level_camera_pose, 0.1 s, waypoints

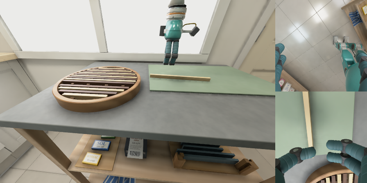R 125 110 391, 0 100 0, -15 0 -99, 17, tips 0 -17 129, 12 16 131, -12 16 130. L -433 -116 -230, 1 100 0, 69 -1 72, 126, tips 0 75 145, 12 -74 147, -12 -74 147. Base. Head -46 33. Camera 196, 0 54 84, 100 0 0
R531528348500600500485500401017t500500500i500500500m500500500 L392471192501600500569499572126t500500500i500500500m500500500 B500500500 E500500

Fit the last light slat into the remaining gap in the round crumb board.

R549534352499600500483500401016t500501500
